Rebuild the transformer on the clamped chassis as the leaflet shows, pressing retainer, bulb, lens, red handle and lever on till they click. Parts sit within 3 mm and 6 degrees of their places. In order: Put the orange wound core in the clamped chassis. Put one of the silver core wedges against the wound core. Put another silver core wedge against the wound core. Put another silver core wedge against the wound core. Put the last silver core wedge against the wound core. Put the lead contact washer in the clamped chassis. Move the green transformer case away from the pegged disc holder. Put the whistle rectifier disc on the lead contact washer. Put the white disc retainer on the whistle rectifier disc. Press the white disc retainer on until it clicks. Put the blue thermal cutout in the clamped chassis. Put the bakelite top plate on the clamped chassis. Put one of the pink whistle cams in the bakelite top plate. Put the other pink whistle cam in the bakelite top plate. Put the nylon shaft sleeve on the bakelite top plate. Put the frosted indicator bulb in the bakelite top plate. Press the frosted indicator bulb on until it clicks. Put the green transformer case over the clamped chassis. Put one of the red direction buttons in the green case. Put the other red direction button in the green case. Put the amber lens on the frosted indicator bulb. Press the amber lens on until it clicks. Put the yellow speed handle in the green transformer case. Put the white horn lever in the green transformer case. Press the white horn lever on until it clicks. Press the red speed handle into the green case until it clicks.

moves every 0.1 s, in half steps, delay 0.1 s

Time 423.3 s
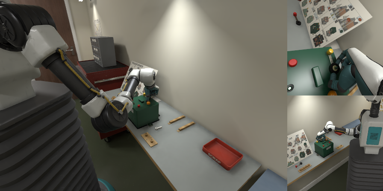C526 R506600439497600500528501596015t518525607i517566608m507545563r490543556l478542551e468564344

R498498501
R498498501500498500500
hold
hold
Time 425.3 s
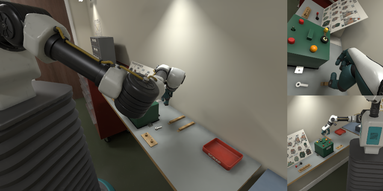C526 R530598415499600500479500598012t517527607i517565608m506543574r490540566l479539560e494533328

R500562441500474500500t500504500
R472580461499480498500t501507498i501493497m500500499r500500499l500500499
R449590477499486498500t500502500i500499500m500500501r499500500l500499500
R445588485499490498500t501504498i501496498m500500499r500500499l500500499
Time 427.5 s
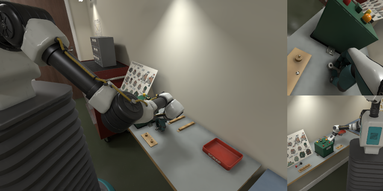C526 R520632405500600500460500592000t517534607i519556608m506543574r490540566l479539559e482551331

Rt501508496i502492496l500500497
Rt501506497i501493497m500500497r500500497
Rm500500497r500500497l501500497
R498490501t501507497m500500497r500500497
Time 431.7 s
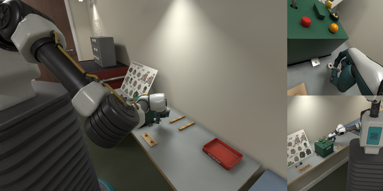C526 R519619405500600503531497595000t518536606i521554608m507545563r490542556l478541551e480544312

B507517478
R494496502 B511527465
B515536453
B519544443
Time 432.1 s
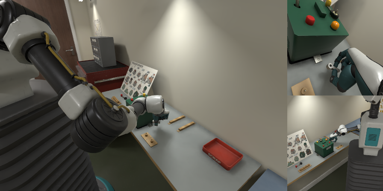C526 R514619399501600503540497592000t518536606i521554608m507545563r490542556l478541551e467544310

Rt502507497r500501499 B522550434
B525555428
B527558423
B528560420
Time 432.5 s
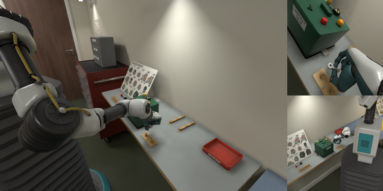C526 R502618389501600503558497582000t518536606i521554608m507545563r490543556l478541551e438544311

B528560419
B527559421
B525556426
B523551432
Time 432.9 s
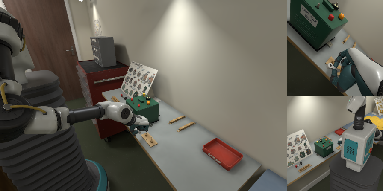C526 R487618380502600502575497566000t518536606i521554608m507545563r490543556l478541551e407544319

B521546440
B517538450
B513530461
B508520473
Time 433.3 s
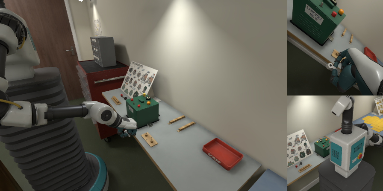C526 R476618376502600502584497554000t518536606i521554608m507545563r490543556l478541551e387544328

B504511486
hold
hold
hold
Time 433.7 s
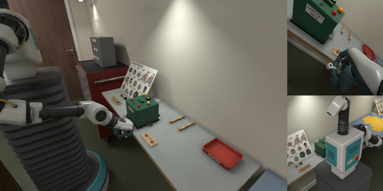C526 R474619375502600502585497552000t518536606i521554608m507545563r490543556l478541551e384544330

hold
hold
R498490511500508500500
R500484517500520500500
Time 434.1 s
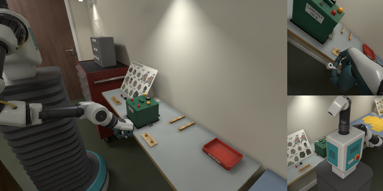C526 R474618376502600502586497551000t518536606i521554608m507545563r490543556l478541551e384544330

R501476529500536500500
R502468540499548498500
R503460549500558497500
R503454552500562497500
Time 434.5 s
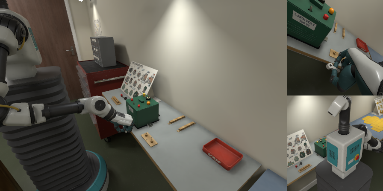C526 R474614381503600501596496527000t518536606i521554608m507545563r490543556l478541551e381550334

R503454552500562497500
R502456555499562498500
R502458555497564500500
R503456557497564500500
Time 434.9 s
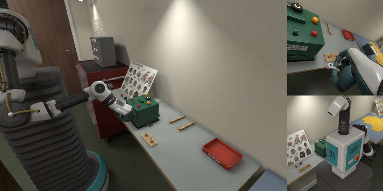C526 R475604393506600500597494478000t519536606i521554608m507545563r490543556l478541551e377570362

R503458557497564500500
R503458557497562500500
R502464562497562500500
R503470567497562500500
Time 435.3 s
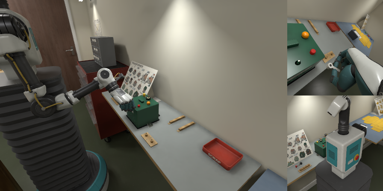C526 R475597402506600497581493442000t519536606i521554608m507545563r490543556l478541551e381575385

R506488577497560500500
R509500585497558500500t503507497i500493495
R507508571498542501500
R505506548500528500500
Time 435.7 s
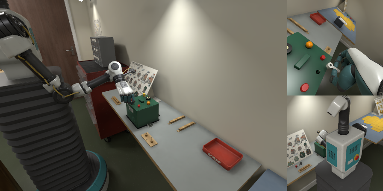C526 R477595419504600493549492413000t520535606i520554607m507545563r490543556l478541551e390570415

R502504523500514500500
hold
hold
hold
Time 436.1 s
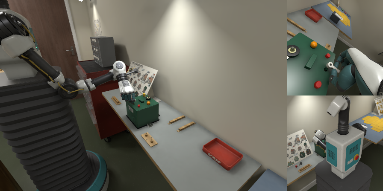C526 R478596422504600493544492410000t520536606i520554607m507545563r490543556l478541551e392568418

hold
Rt500507497
hold
R497496500
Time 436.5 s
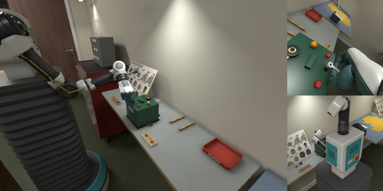C526 R478596422504600493544492410000t520536606i520554607m507545563r490543556l478541551e392568418

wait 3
R497498500500498500500
R496500501503492500500
R496500501505486504500
R497500500506482505500
